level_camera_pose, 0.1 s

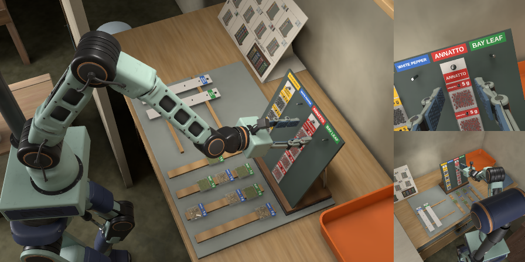R 248 1035 761, 87 34 35, 37 1 -93, 55. Base. Camera 1303, -2 80 60, 100 3 0
R562759440587534535537501407055 B500500500

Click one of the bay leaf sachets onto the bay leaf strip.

R558757439585541534537501407058
